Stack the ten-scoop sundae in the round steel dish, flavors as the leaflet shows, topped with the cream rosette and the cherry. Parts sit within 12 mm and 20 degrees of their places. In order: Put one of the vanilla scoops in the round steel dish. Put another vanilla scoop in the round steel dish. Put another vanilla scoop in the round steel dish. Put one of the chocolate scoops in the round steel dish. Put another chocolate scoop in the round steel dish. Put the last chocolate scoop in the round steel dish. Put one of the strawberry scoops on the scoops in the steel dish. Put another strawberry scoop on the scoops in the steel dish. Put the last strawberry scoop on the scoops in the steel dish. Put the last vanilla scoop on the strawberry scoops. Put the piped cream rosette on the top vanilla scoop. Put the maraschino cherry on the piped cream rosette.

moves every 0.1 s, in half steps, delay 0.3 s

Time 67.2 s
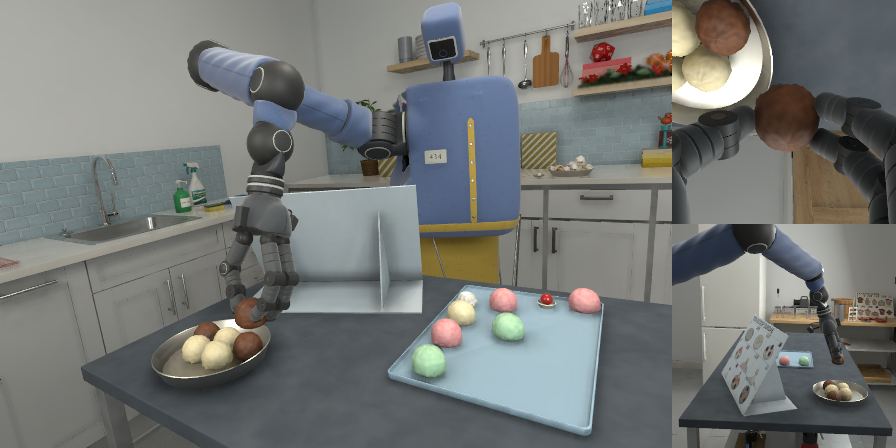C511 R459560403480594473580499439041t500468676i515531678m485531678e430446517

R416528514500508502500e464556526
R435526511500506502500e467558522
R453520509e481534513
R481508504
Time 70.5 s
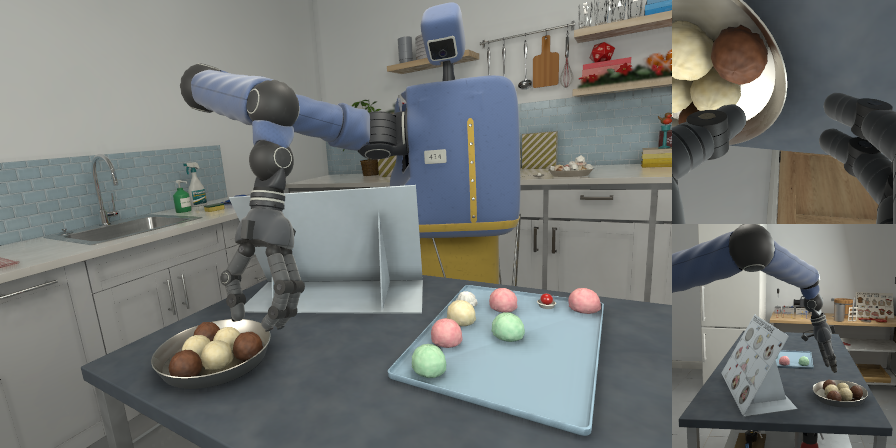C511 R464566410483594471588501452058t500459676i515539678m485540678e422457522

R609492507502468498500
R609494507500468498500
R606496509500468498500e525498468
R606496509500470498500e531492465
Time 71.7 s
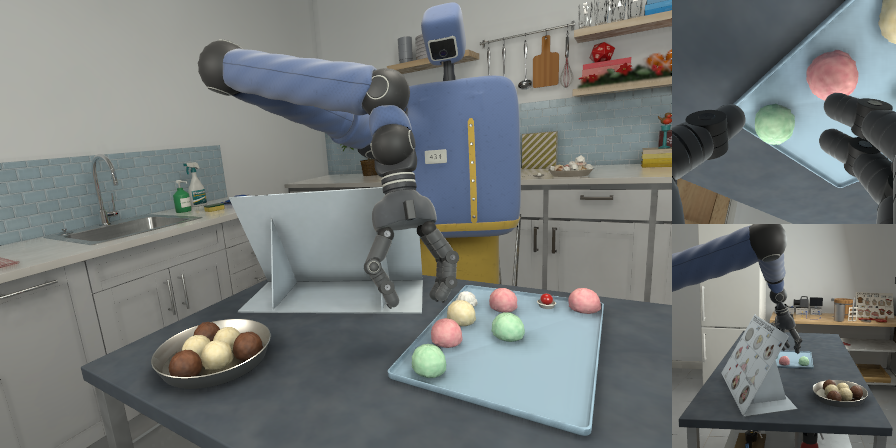C511 R531566415505595468599500515059t500459676i515539678m485540678e442451499

hold
hold
R504516503
R505536503e498524491
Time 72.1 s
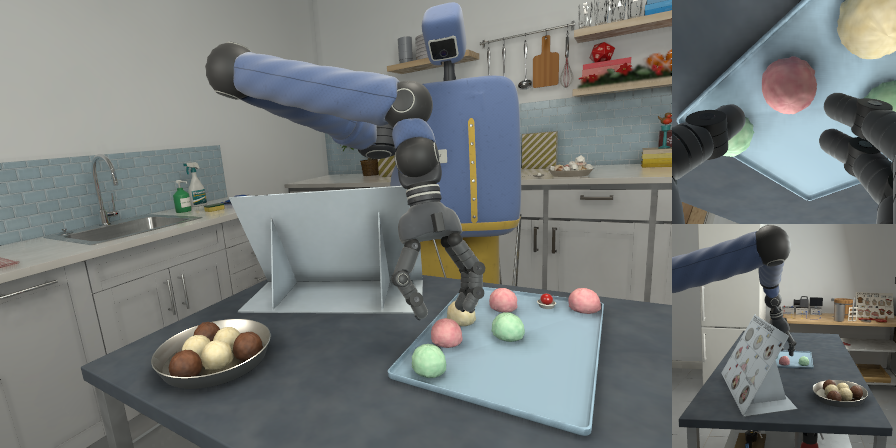C511 R541572416506595469598500519059t500459676i515540678m485540678e447454493

R504540503e500524490
R504530503e497522493
R504520503e497520495
R502514502e496516497
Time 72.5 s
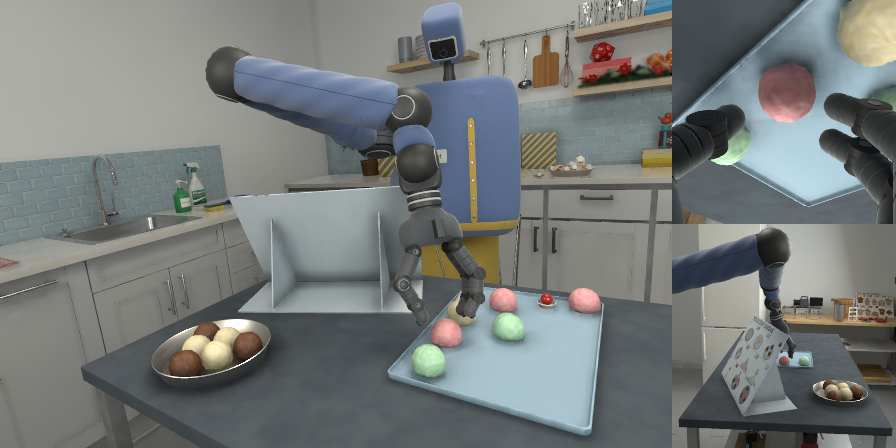C511 R541576416506595469598500519059t500459676i515540678m485540678e448457492

R502506500
hold
hold
hold
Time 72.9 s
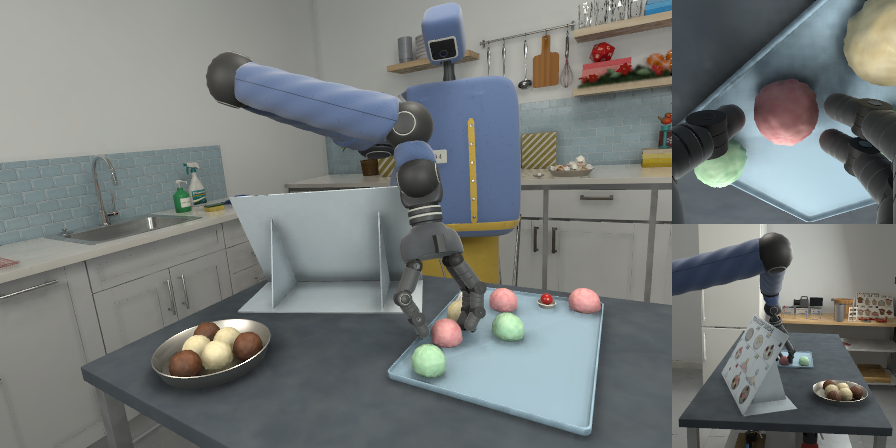C511 R541581416506595469598500519059t500459676i515540678m485540678e448460490

R502498502t500508500i500492500m500492500
R502502502t500512500i500488500m500488500
R504504503t500512500i500488500m500488500
R504502501t500502500i500498500m500498500
Rt500504499i500498499m500498499
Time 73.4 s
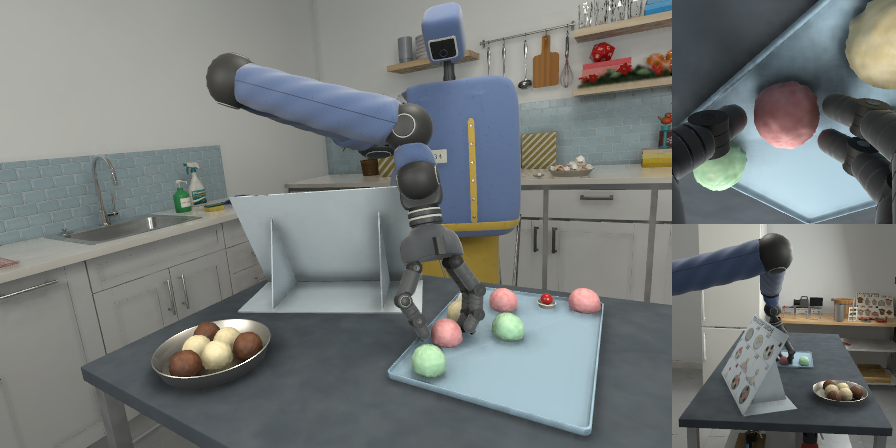C511 R541582416506595469598500519051t500462677i515536678m485536678e448460490

R502502500t500507497i500496498m500497498
Rt500507498m500496499
R502498502t500508498i500493499m500494499
R496484501
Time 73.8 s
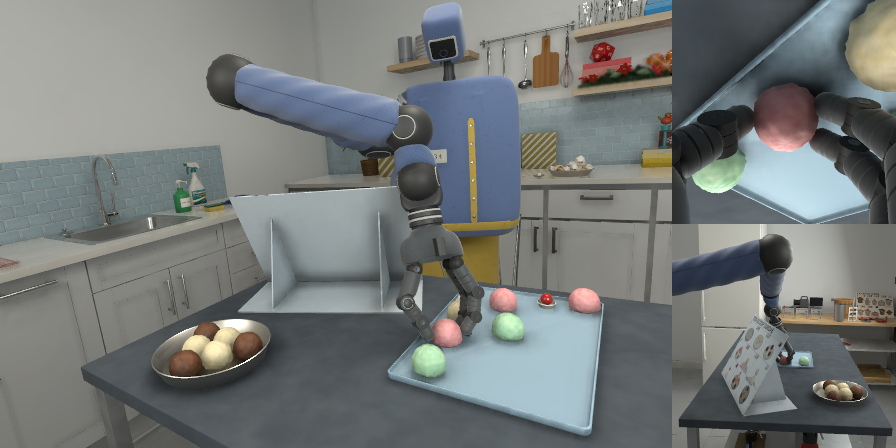C511 R541582416506595468598500519042t500467677i515531678m485531678e448461490

R485468501
R461450500
R436442502e455476554
R418444502e446478565
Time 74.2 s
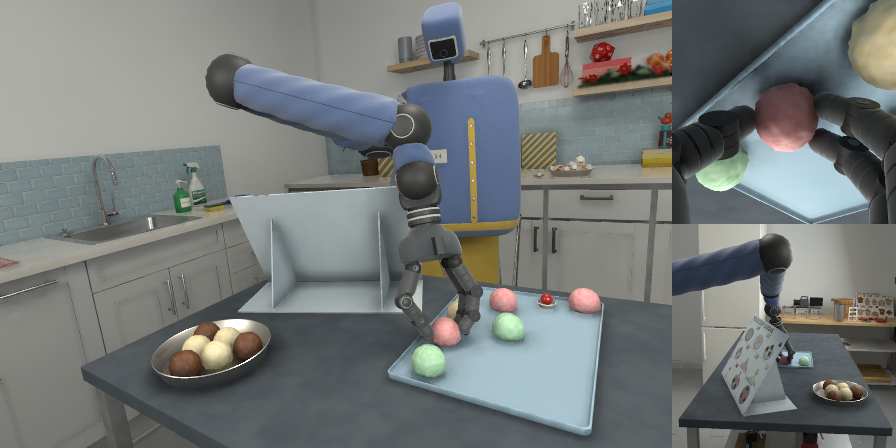C511 R540581416506595469598500519040t500468676i515531678m485531678e447460491

R410450503e444486568
R404456501e443492570
R404458501e448496569
R402460499e452498566
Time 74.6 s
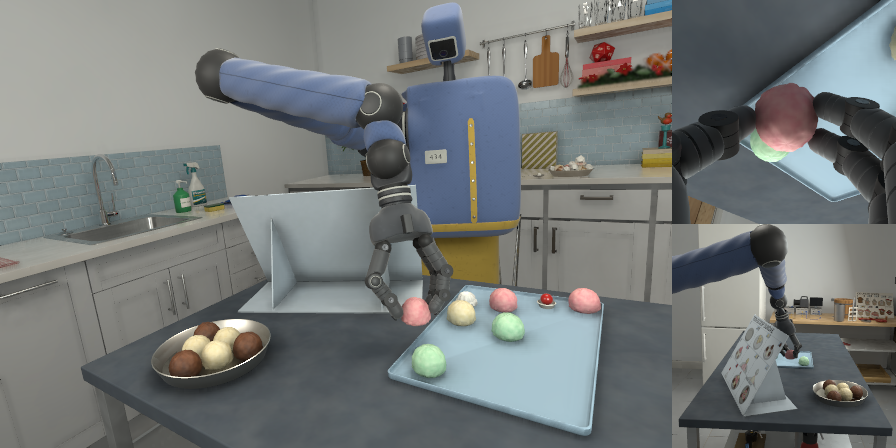C511 R525570416507595468598500519040t500468676i515531678m485530678e438455501

R402464501e455502564
R402464503e457504565
R401466505e461506562
R399468504e464506560
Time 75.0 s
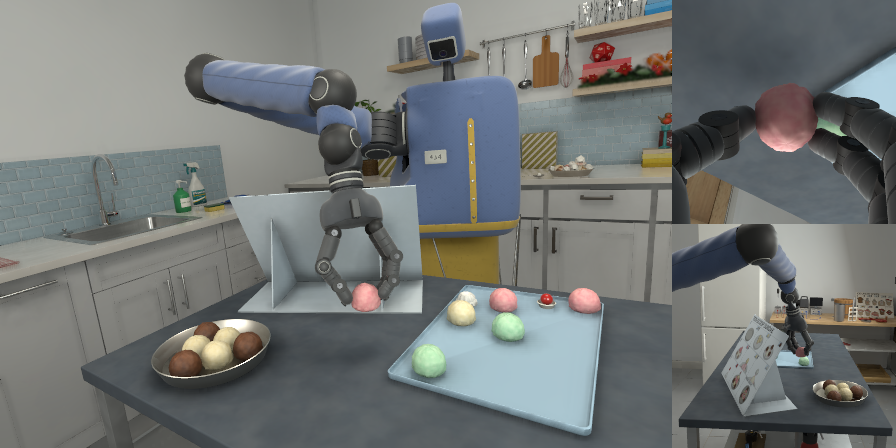C511 R504562416507595469598500520040t500468676i515530678m485530678e427453516

R399470504e468506557
R399472506e471510553
R398476508e471512553
R398482510e474514550
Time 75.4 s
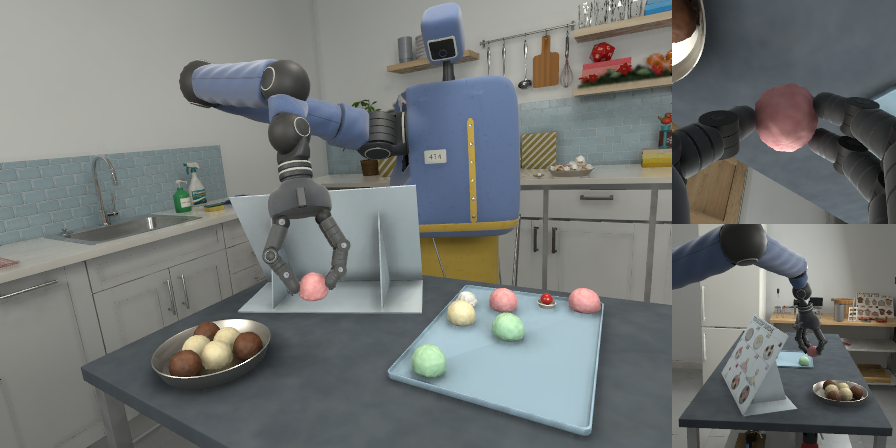C511 R482555416507595469598499520040t500468676i515530678m485530678e418454530

R400494513e474520548
R408516512e478524537
R422532511
R447538508
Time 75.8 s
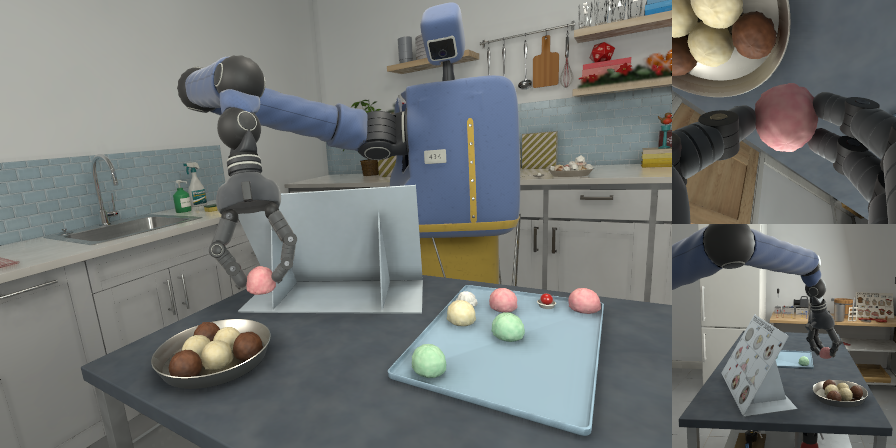C511 R460552418507595469598499520040t500468676i515530678m485530678e412455542

R473536505
R491520502
hold
hold
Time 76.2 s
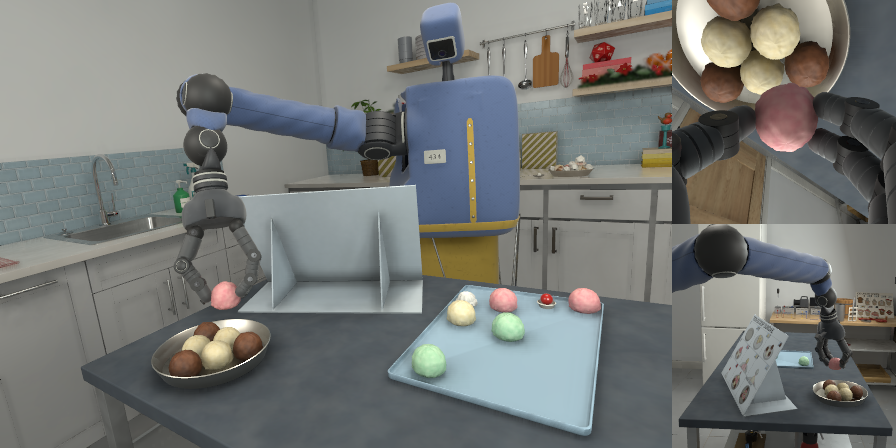C511 R445559419507595469598499520040t500468676i515530678m485530678e408460548

hold
hold
R504516503
R505534503
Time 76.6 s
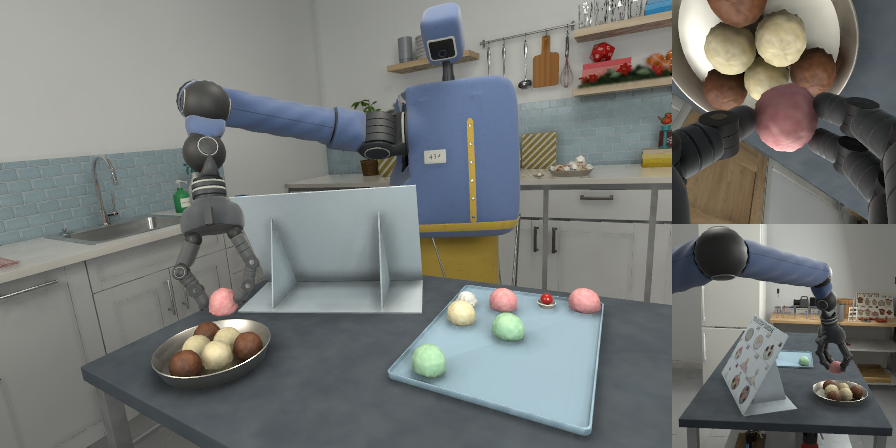C511 R444561419506595469598500519040t500468676i515530678m485530678e407462549

R504540503
R504534503e499512494
R504524503e499510496
R504516503t500505499i500495499m500497499
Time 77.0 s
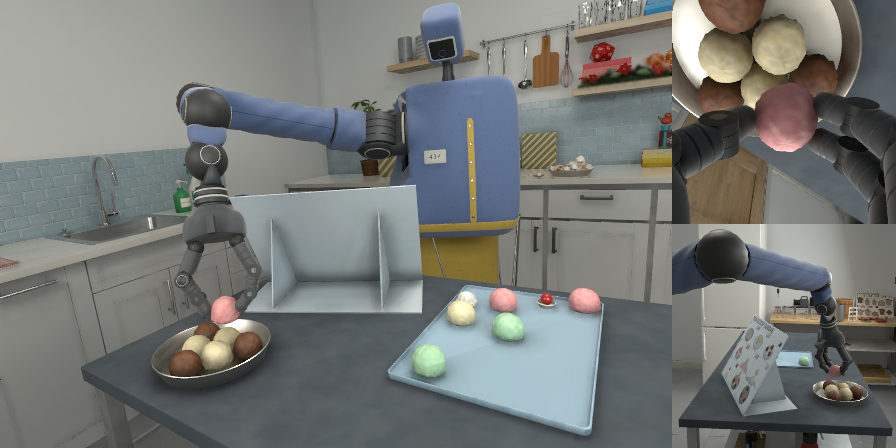C511 R445566419506595469598500519040t500468676i515530678m485530678e407464548

R502512502t500502500i500498500m500499500
R502506502t500499500i500501500m500501500
Rt500498500i500502500m500502500
Rt500497500i500503500m500503500
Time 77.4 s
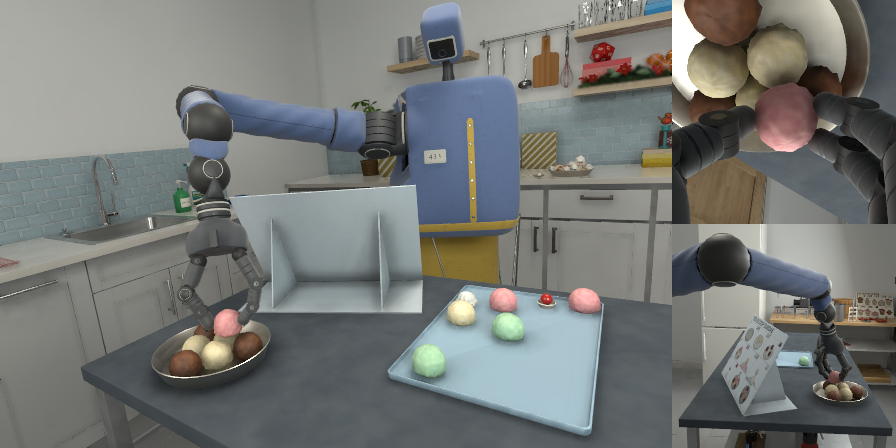C511 R445572420506595469598500519040t500468676i515531678m485530678e407466547

Rt500497500i500503500m500503500
hold
R502498500i500503500m500502500
hold
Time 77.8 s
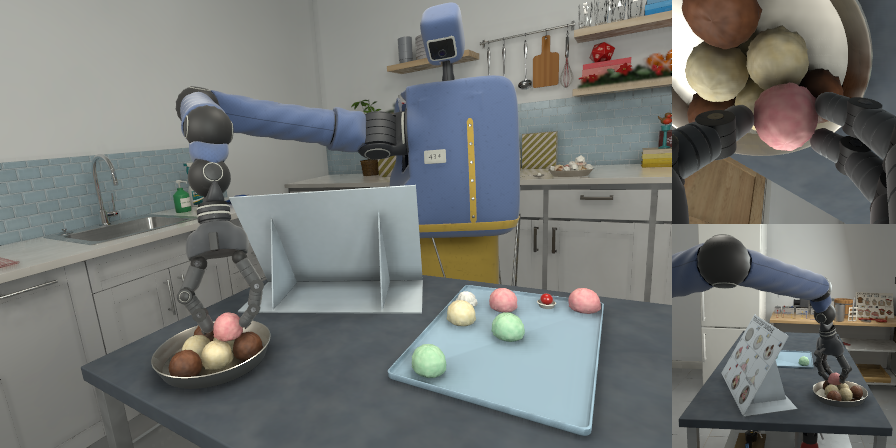C511 R445572420506595469598500519046t500465676i515533678m485533678e407466547

Rt500499500
Rm500501500
R504486503
R508470502
R520452500500502500500
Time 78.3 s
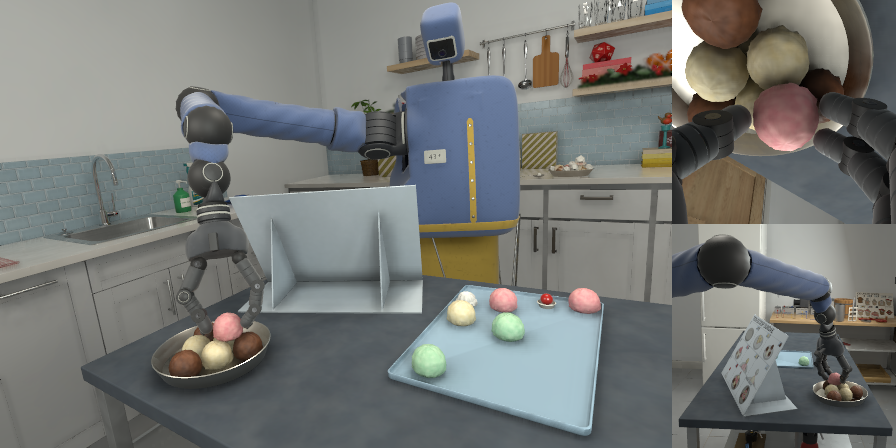C511 R445572420506595469598500519050t500463676i515536678m485535678e407466547

R539436500500504500500
R566436497502506500500t500496500i500504499m500504500e516466479
R588448497502506500500e523464464
R603466494502508500500i500503500e527470454
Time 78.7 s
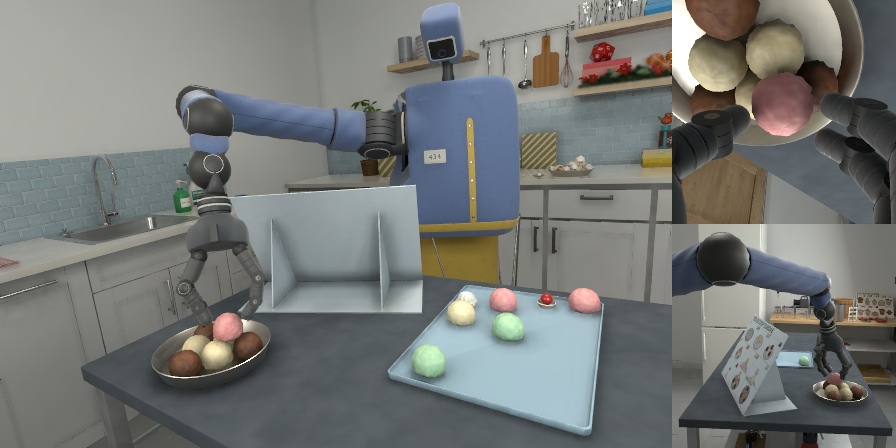C511 R446567420506595469598500519051t500463676i515536678m485536678e407465548

R607480493502508500500m500502500e529478447
R607488493502508500500e532482441
R609494495500510500500e534484440
R609498493500510500500e540486434
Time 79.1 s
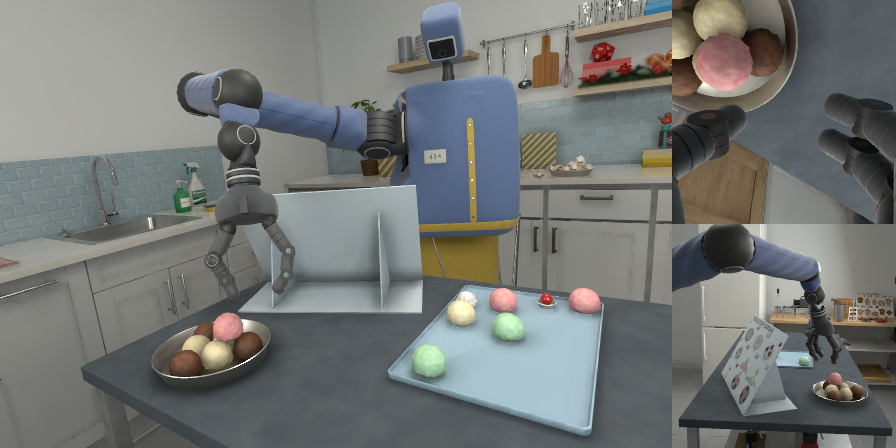C511 R463557419505595469599500514058t500459676i515540678m485539678e412457541

R610502491500508498500e544486431
R610504491502508498500
R610502491502508500500
R610502491500508500500e557488428
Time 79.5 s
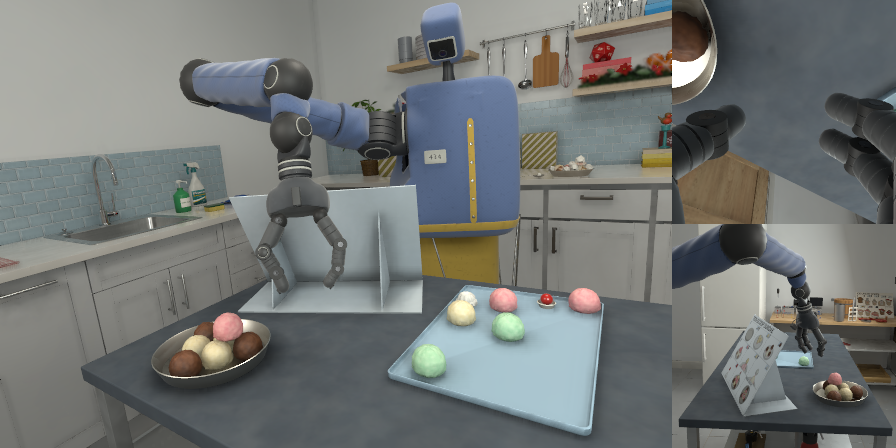C511 R485556417502595469600500506059t500459676i515540678m485540678e420452528

R609502493500508500500e559488430
R609500497500508498500e560490434
R610502499500508498500e564492435
R609504507500506500500
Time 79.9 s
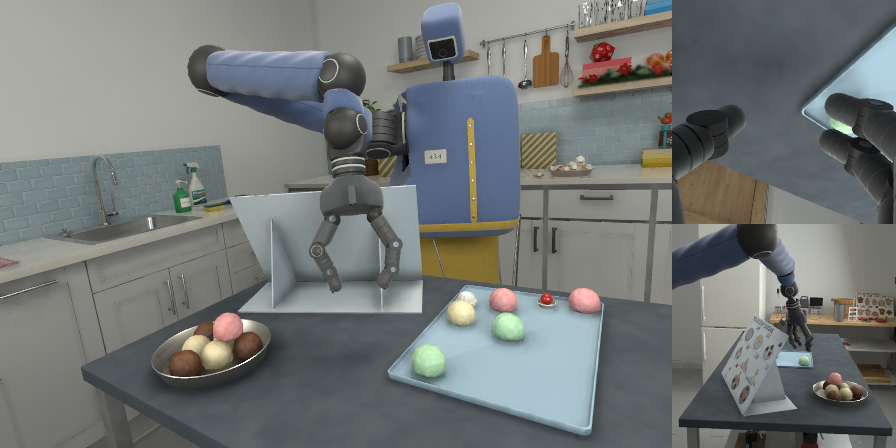C511 R508557415500595470600500500059t500459676i515540678m485540678e432448512

R607504517500504500500
R604504529
R600506540e558492456
R598506550e557490460
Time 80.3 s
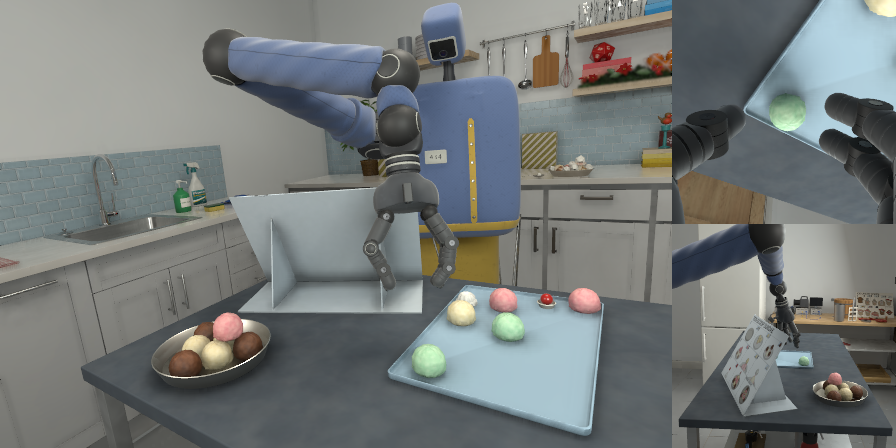C511 R528558415499595470600500495059t500459676i515540678m485540678e447445498

R593508557e554494464
R587512564e552498465
R582516569e554500466
R576522570e554506464
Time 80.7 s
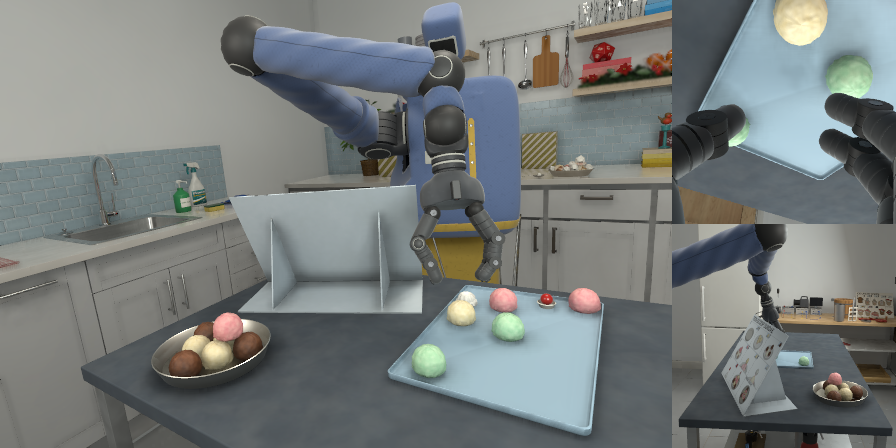C511 R552560423498595470600500493059t500459676i515540678m485540678e461443488

R568532569e554512464
R552538555
R534540535
R515528517
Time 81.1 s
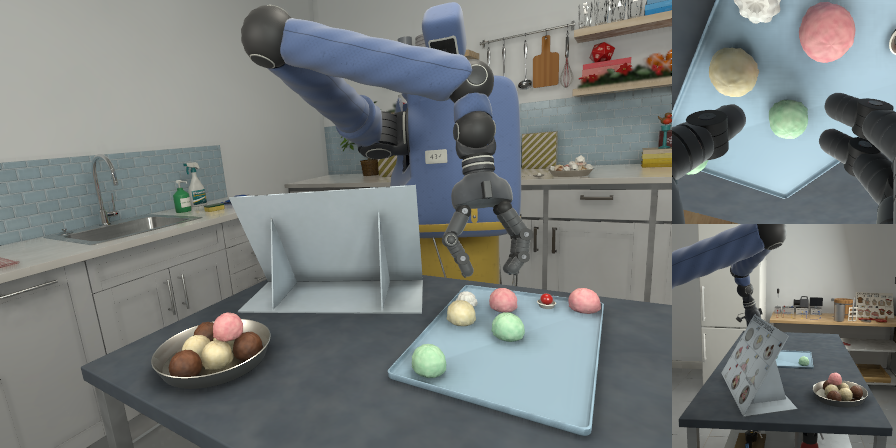C511 R569564437498595469600500493059t500459676i515540678m485540678e474442480

R507512507
hold
hold
hold
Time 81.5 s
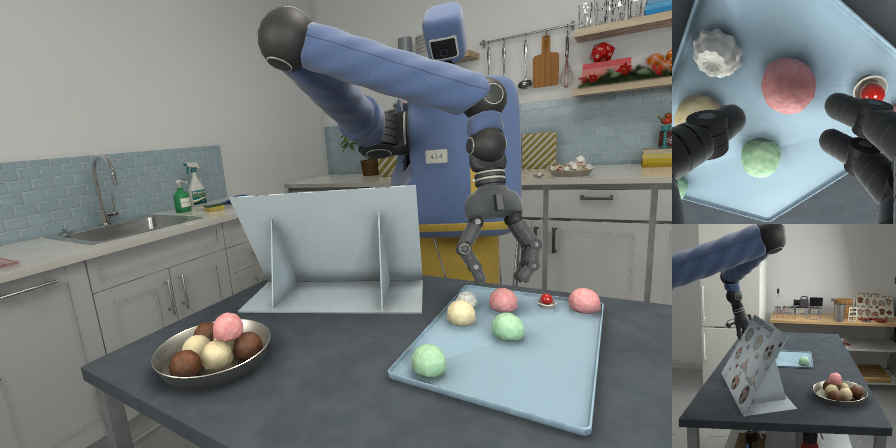C511 R577572445498595470600500493059t500459676i515540678m485540678e481445475

R502516498
R503534496
R504540499
R504532501e502522490
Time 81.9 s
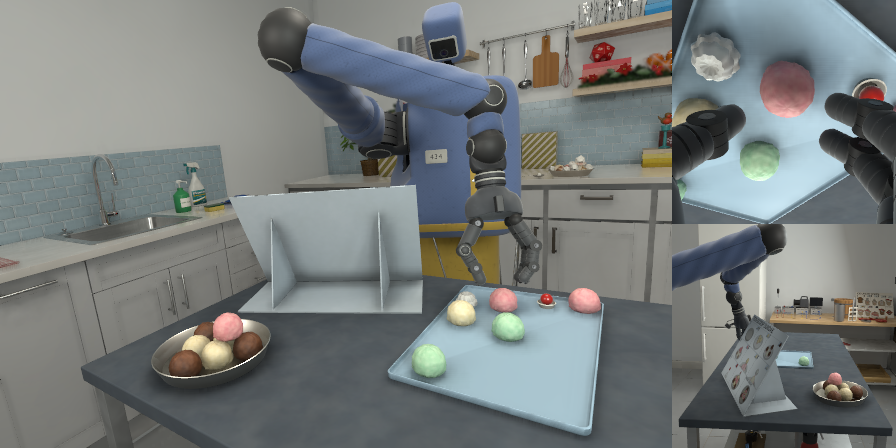C511 R577572445498595470600500494059t500459676i515540678m485540678e481446474

R504522503
R502512502
R504504503
hold
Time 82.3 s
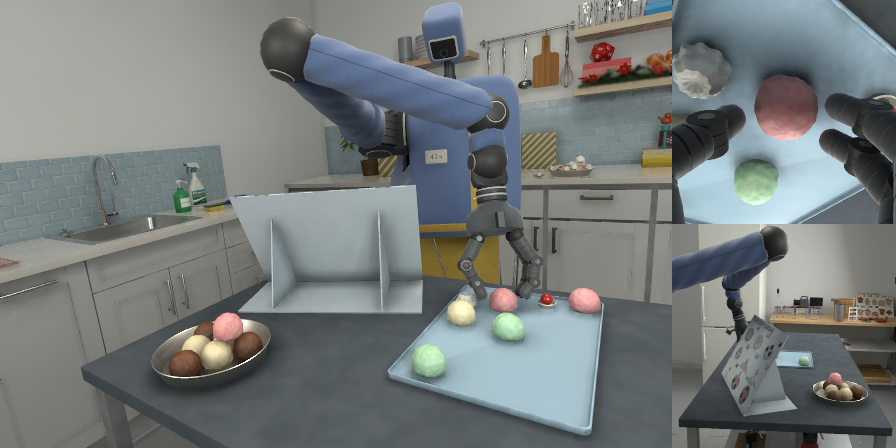C511 R577580445498595470600500494059t500459676i515540678m485540678e483451472

hold
R502498500
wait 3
R502500502
hold
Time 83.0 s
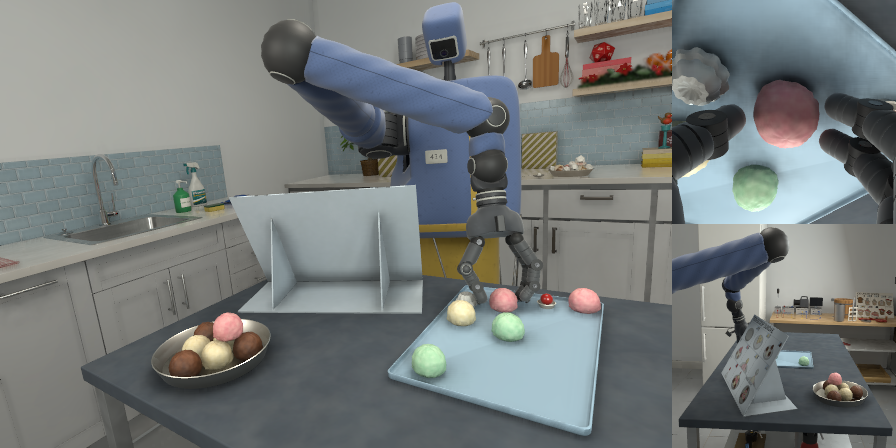C511 R577582445498595470600500494059t500459676i515540678m485540678e483452471

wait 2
R502500500t500508500i500491500m500492500
R502502500t500512500i500488500m500488500
R502504502t500512500i500488500m500488500
R504504503t500502500i500498500m500499500
Rt500504498i500497498m500499499
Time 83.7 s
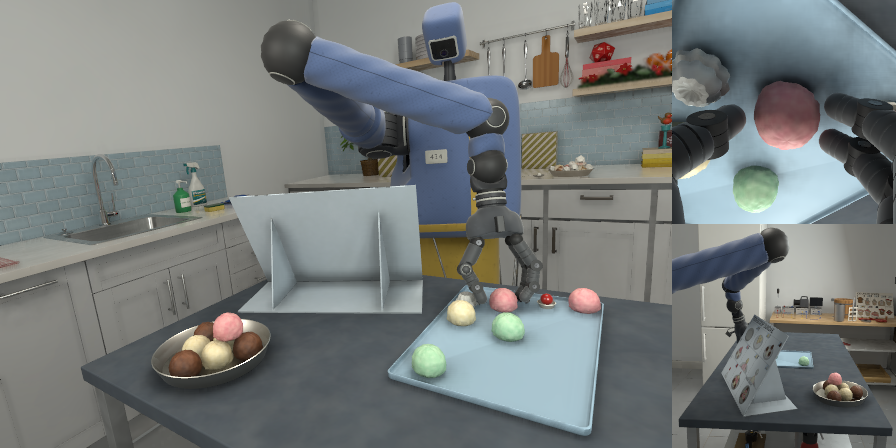C511 R577582445498595470600500494056t500460676i515538678m485539678e483453471

Rt500507498i500495498m500497499
Rt500507498
R502498502t500508498i500494499m500495499
R498482498502502500500i500493499
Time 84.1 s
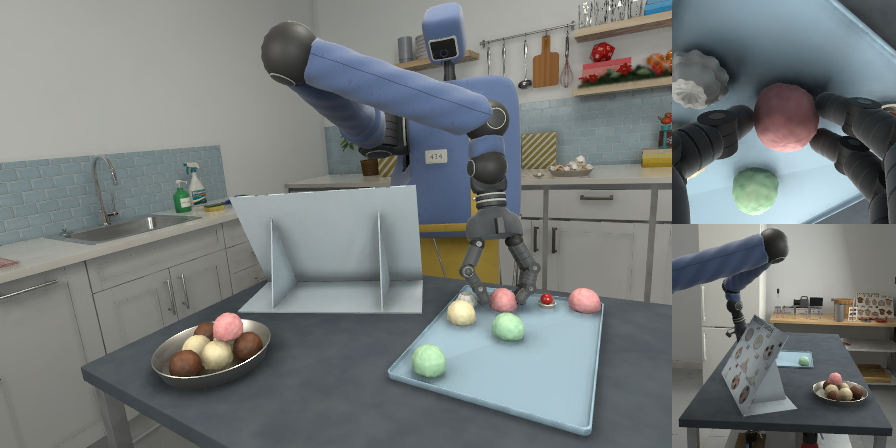C511 R577583445498595470600500494043t500466677i515532678m485532678e483453471

R489464492
R470446476500506500500
R449438461500512502500
R430442450500516502500e447472540
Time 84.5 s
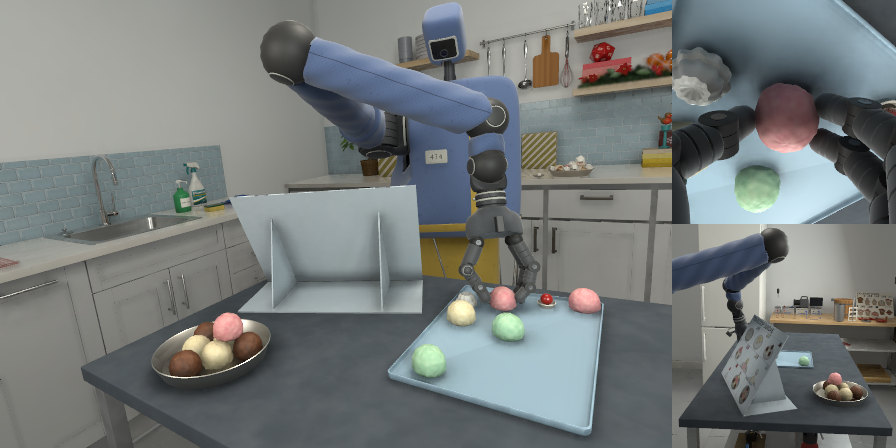C511 R577581444498595470600500493041t500468676i515532678m485531678e482453471

R422450442500518500500e442476544
R418456443500520500500
R413460446500520502500
R410462450500520502500
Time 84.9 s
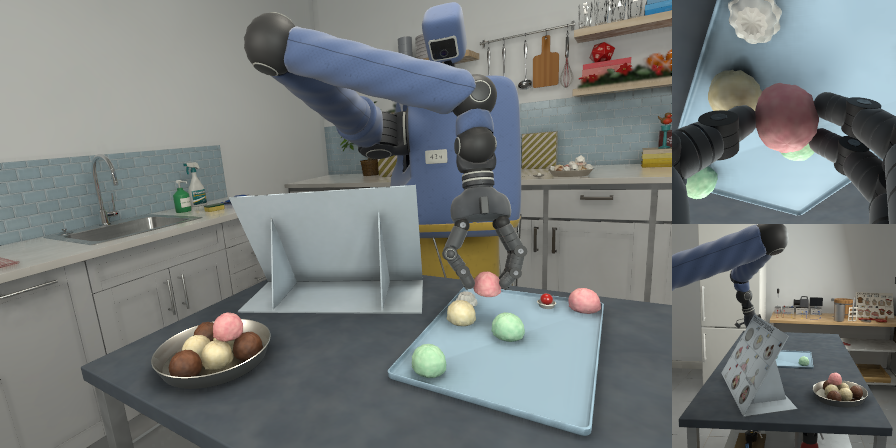C511 R567570437496595470599500486041t500468676i515532678m485531678e473446478

R409464453500520502500e461472543
R406464459498522502500e472454548
R405462465498522502500e466466546
R400462472500522500500e457488544
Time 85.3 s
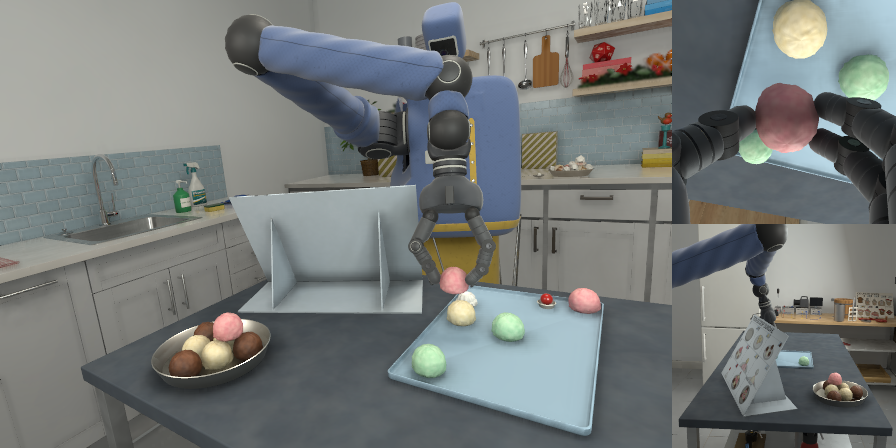C511 R545561423491596472595500470041t500468676i515531678m485531678e462443487

R396466477500522500500e453498542
R396470481500522502500e455502540
R396472488500522502500e458504539
R395476494500522502500e457506540
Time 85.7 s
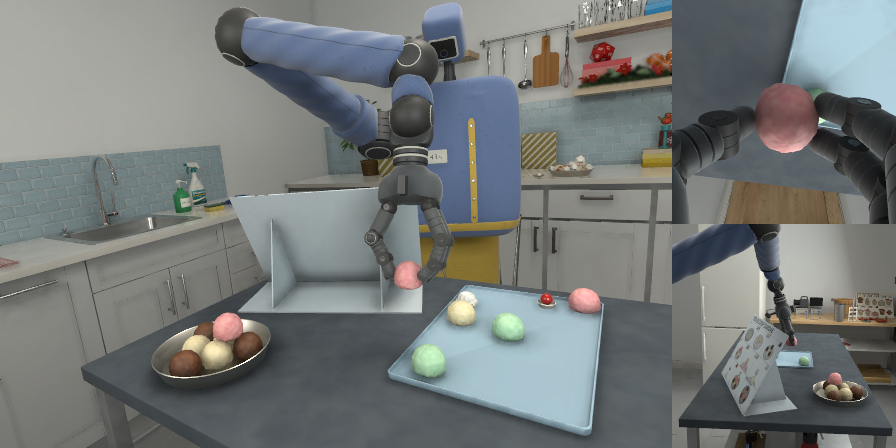C511 R527555417487596473590500457041t500468676i515531678m485531678e454436497

R395480495500522502500e457506540
R392490499500522502500e458512539
R390494501500520502500e458516539
R392500501500520502500e460520535
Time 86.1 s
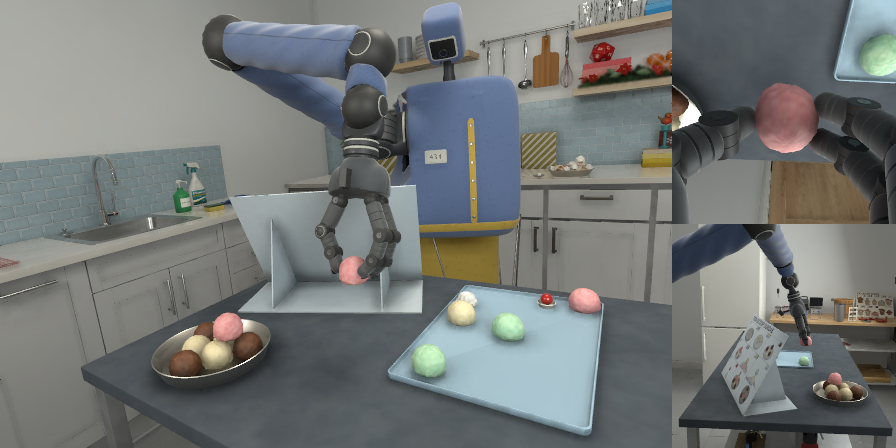C511 R501549413483596476581499441041t500468676i515531678m485531678e444436506

R393506503500520502500e463522531
R393512503500520502500e464526529
R393516503500518502500e466528528
R393520503500516502500e468530526
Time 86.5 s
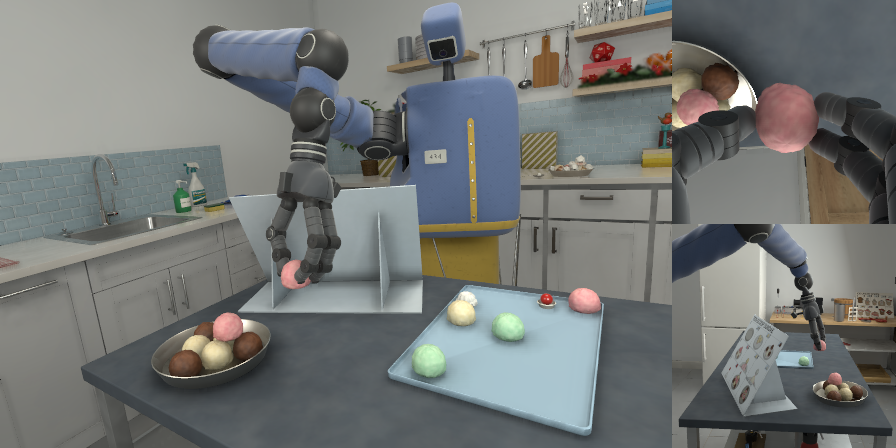C511 R477549413480596479571500430041t500468676i515531678m485531678e435438515

R395522504500514502500e469530524
R399528504500510502500e469534522
R407530504e471532523
R430526504e478528518
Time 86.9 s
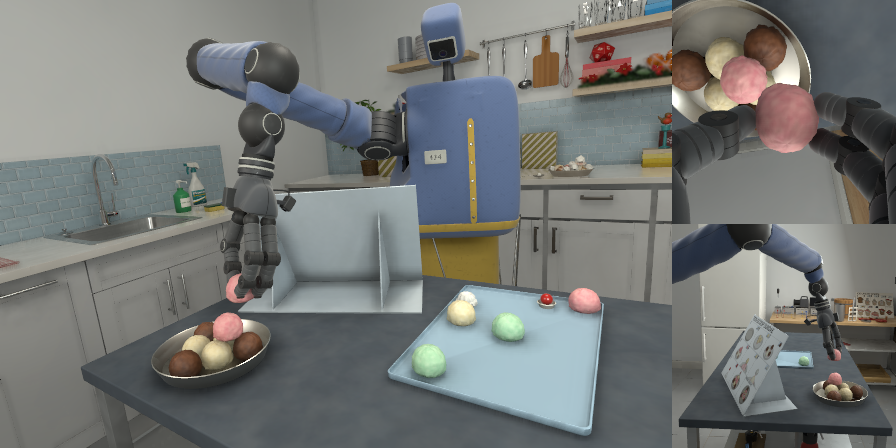C511 R453553413477596482562500421041t500468676i515531678m485531678e428443521

R455518503e484524511
R481510502e491514504
hold
hold
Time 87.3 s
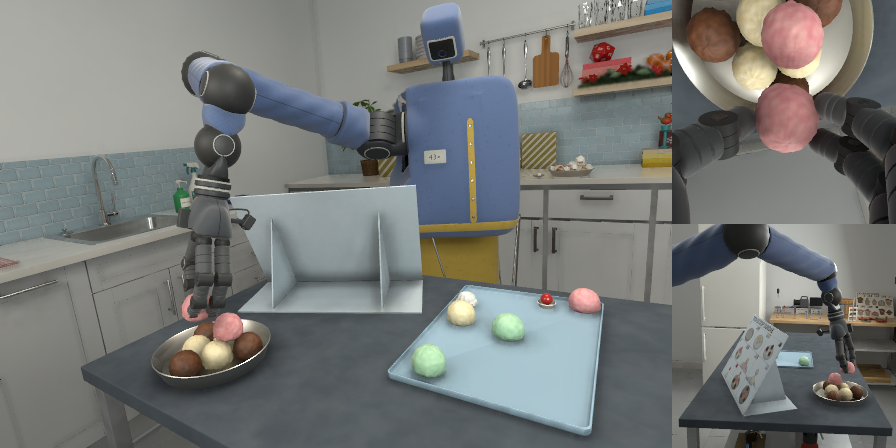C511 R435560413477596483559500419041t500468676i515531678m485531678e422449526

hold
R502516500
R502534500
R504540501
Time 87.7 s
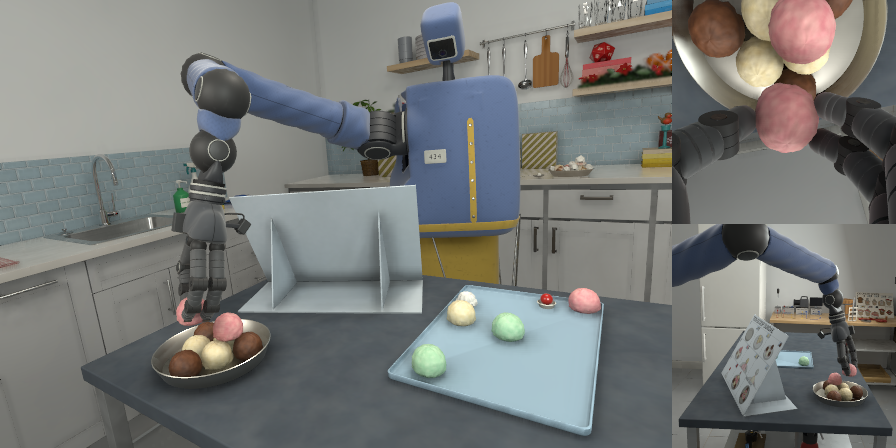C511 R433561413476596483559500419041t500468676i515531678m485531678e421450527

R504532501
R504526503
R504518503t500505499i500495499m500496499
R504510503t500502500i500498500m500499500
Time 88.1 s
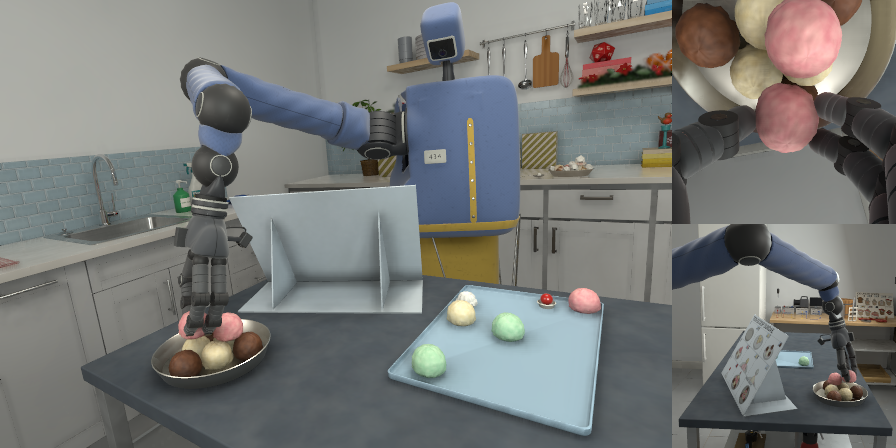C511 R433568413476596483559500419041t500468676i515531678m485531678e421453526

R502504502t500499500i500501500m500501500
R502500500t500498500i500502500m500502500
Rt500497500i500503500m500504500
Ri500503500m500503500
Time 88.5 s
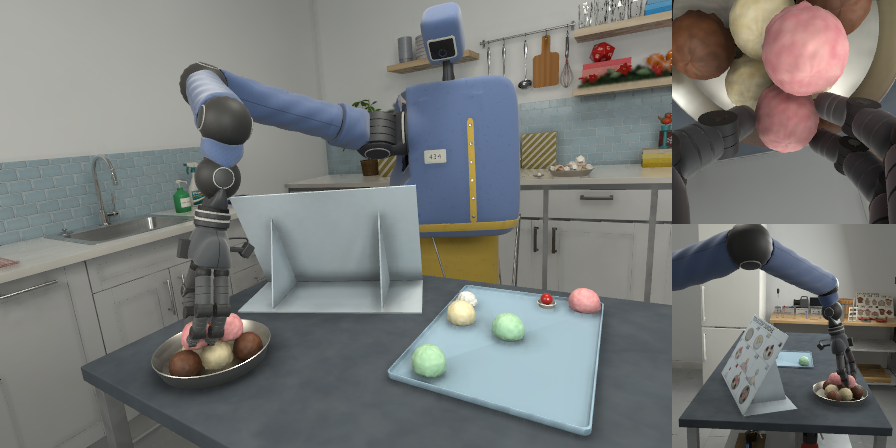C511 R433573413476596483559500419042t500467676i515532678m485531678e420456525

hold
hold
hold
hold
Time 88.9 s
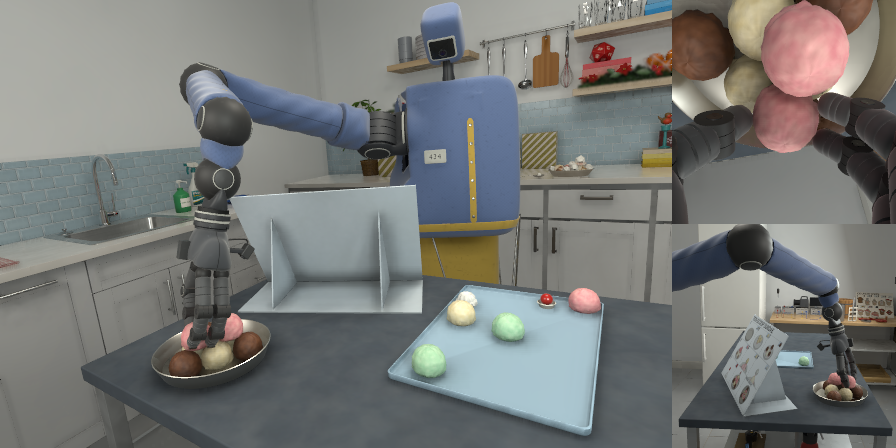C511 R433573413476596483559500419048t500464676i515535678m485535678e420456525

hold
R504496503
R504494503
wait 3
R508480502e504490499
R518462502
R543446498t500499500
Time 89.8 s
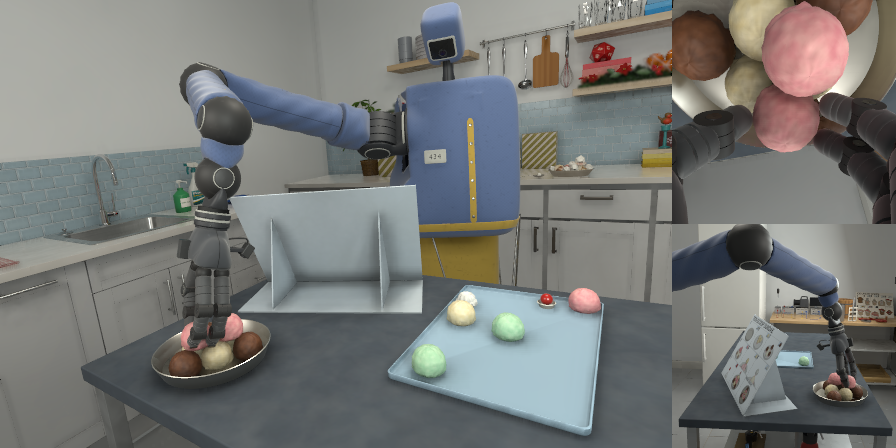C511 R433572413476596483559500419049t500464676i515536678m485535678e420456525

R568442497t500496500i500504500m500504500
R591446496500496502500t500495500m500505500e530470471
R601454494500492502500e535468468
R607464497502488500500e535474466
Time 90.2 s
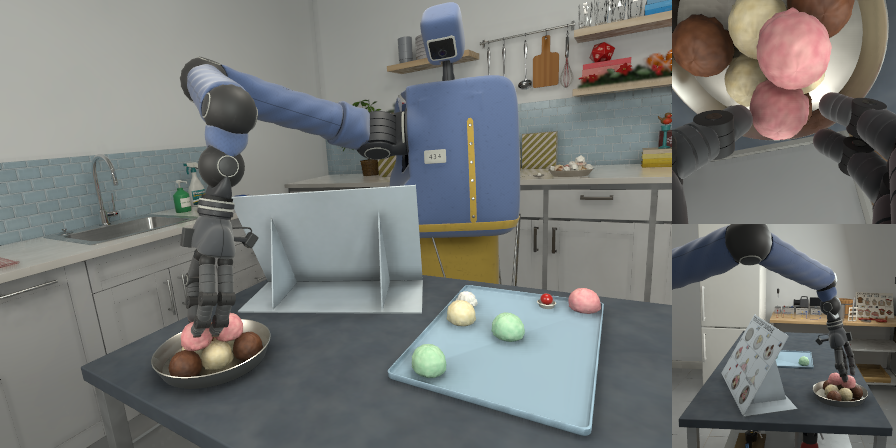C511 R438566413476596482559500419049t500464676i515536678m485535678e422452525

R608470499502482500500e533480468
R609474497502478500500t500499500e533480468
R608476499502476500500e533480468
R610478499500476502500e535482466
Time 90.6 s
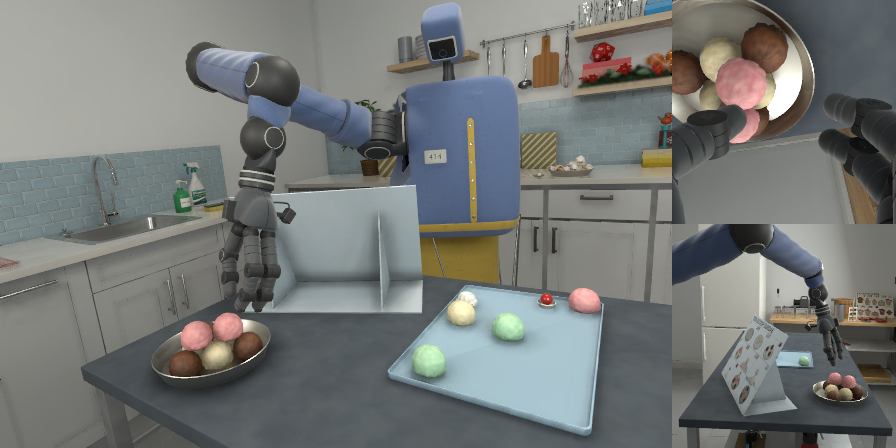C511 R458557412476595481563500423057t500460676i515539678m485539678e429445519

R610480501500476502500e535484468
R609482505502474500500e537486469
R611482506502472500500e539484467
R611482508502472502500e539486467
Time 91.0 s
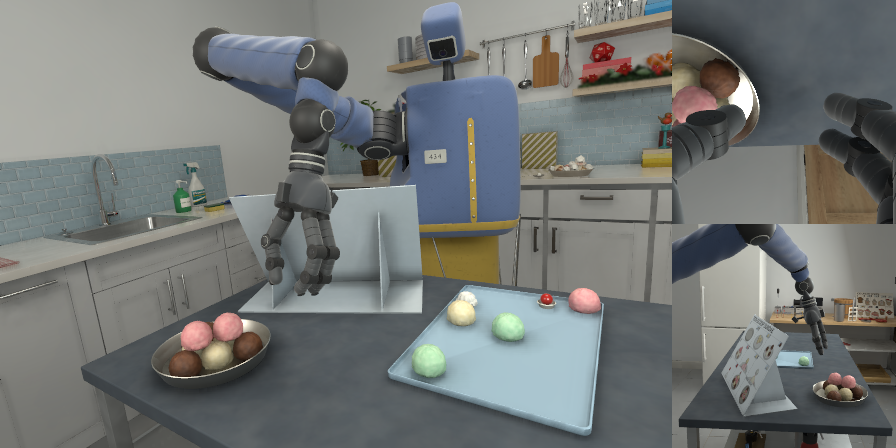C511 R480552412478595477575502434058t500459676i515539678m485540678e437439513

R611482508500472502500e541486467
R610486510500472500500e541486469
R610488512502472500500e543488468
R609490514502472500500e545490466
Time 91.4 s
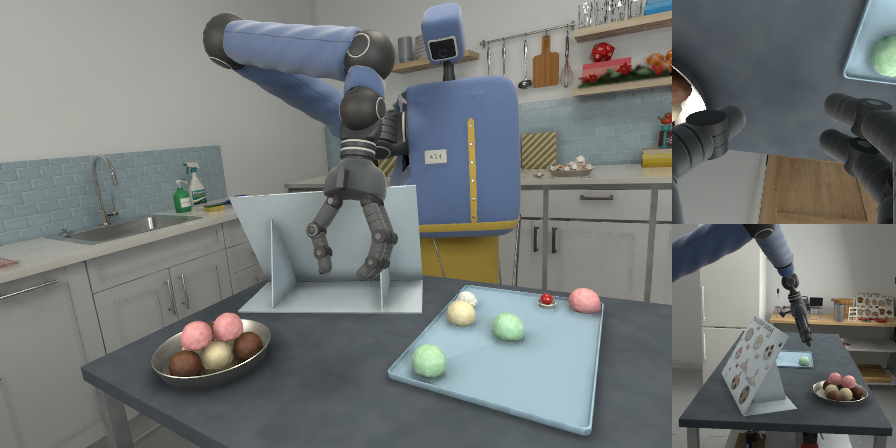C511 R504549413481595474587504451058t500459676i515539678m485540678e446434505

R609494516502472502500e545492466
R609496517500472502500e547494467
R610502522500472500500e549496467
R610504522500472500500e550498465
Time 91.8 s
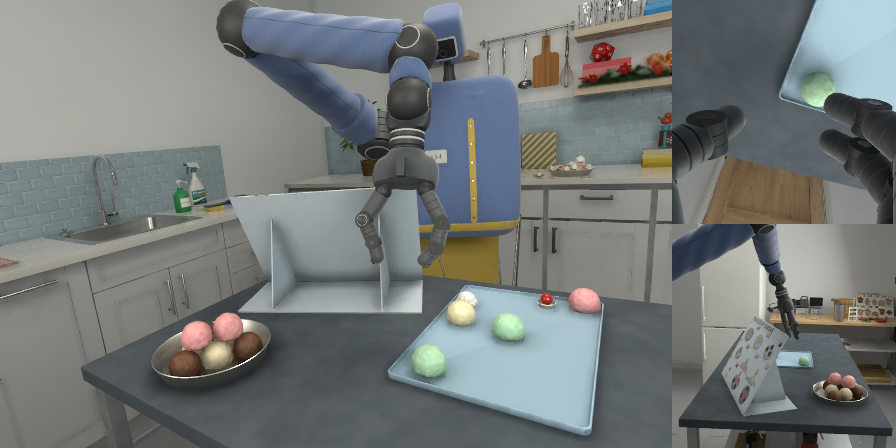C511 R527547415485595471595505469058t500459676i515539678m485540678e457430499

R608508523502470502500e552500463
R605516525502470502500e554506462
R605520525502472500500e554508462
R605524527500474500500e556512462
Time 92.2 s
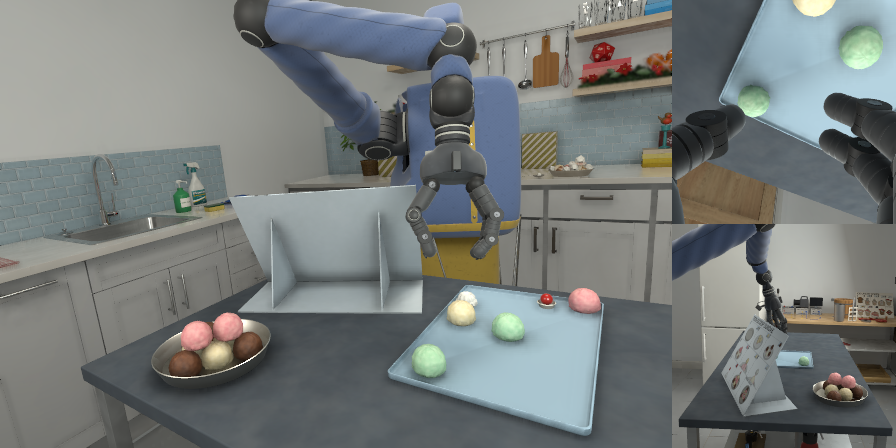C511 R550547419490594469599507490058t500459676i515539678m485540678e469428491

R602528530500474500500e561516461
R602530532500474500500e563518461
R600532530500474502500e565518462
R598538532502476502500e567526460
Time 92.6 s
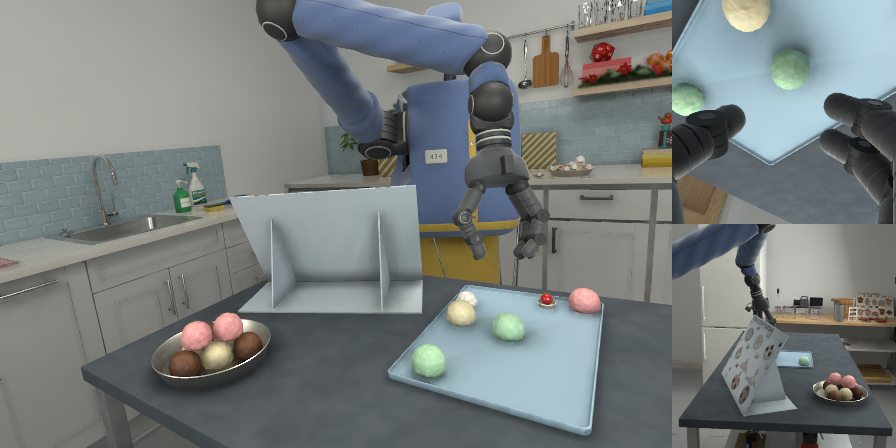C511 R572552424495595468599509510058t500459676i515539678m485540678e483428483

R598542532502476500500e567530462
R594542531500478500500e566530464
R584542531500482500500e563530468
R564536525500488500500
